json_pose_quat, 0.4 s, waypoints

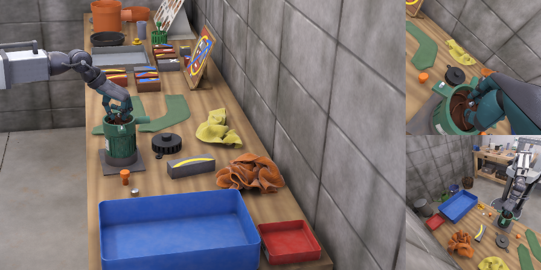R 657 311 173, -1 0 -100, 98 21 -1, 18, tips 15 30 122, 24 63 123, 6 63 123, -8 30 73, -17 30 64. Base. Camera 981 -1387 990, -2 89 -46, 100 3 1
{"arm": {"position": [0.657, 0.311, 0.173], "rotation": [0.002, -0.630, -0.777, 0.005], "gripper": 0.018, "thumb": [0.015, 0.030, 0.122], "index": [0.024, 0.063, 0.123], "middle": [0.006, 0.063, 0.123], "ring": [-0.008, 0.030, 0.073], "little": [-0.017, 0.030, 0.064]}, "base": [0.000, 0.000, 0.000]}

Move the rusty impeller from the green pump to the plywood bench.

{"arm": {"position": [0.657, 0.311, 0.183], "gripper": 0.004, "thumb": [0.017, 0.051, 0.114], "index": [0.023, 0.052, 0.120], "middle": [0.005, 0.053, 0.119], "ring": [-0.008, 0.028, 0.067], "little": [-0.015, 0.030, 0.060]}}
